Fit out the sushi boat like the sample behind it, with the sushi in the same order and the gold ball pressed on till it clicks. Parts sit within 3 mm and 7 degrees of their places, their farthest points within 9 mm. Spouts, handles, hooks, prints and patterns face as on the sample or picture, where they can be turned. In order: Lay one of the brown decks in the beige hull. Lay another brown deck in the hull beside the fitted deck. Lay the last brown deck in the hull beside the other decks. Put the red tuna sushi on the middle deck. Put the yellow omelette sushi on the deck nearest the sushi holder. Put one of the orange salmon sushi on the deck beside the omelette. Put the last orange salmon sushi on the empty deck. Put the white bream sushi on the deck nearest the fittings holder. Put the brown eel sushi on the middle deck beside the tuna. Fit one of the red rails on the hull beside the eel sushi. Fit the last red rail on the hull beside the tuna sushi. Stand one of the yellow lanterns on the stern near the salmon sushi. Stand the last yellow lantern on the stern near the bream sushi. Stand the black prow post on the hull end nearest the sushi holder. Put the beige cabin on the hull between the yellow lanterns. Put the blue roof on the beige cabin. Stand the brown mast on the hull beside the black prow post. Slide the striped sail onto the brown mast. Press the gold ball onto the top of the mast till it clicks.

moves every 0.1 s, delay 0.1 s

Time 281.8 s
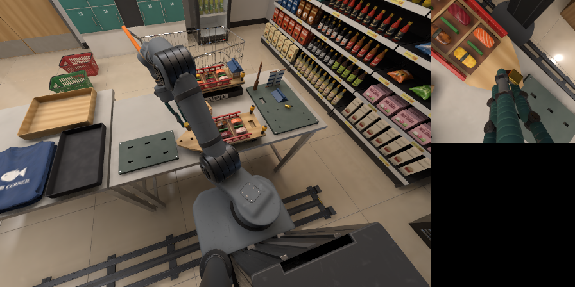C558 R459645366532588467516460410025e468566347

R478521491489503498500
R484517494491502499500
R491510497495501500500
hold
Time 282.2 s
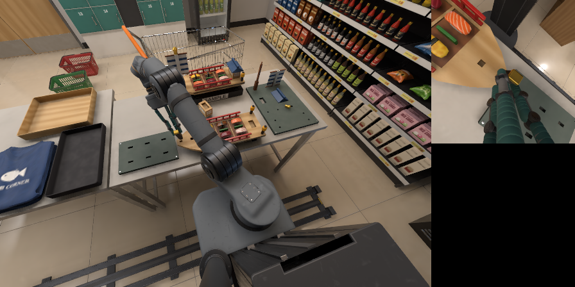C558 R450654362535581453512446417025e461581354

hold
hold
hold
hold
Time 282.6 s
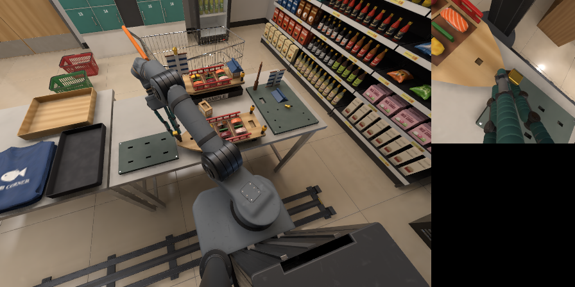C558 R450654363534581453512446416025e461581354

hold
R500500500
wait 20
R500502499501500501500
R501504499
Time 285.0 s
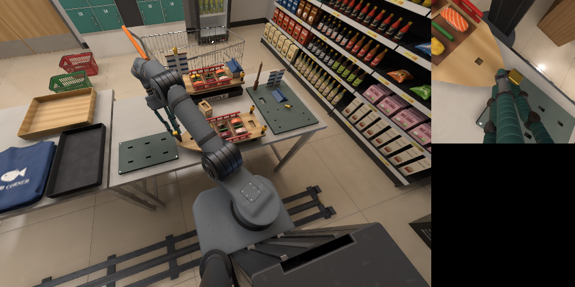C558 R450654362533582453512447416025e462580354

R501505499
R500505500
R500505500
R500504500
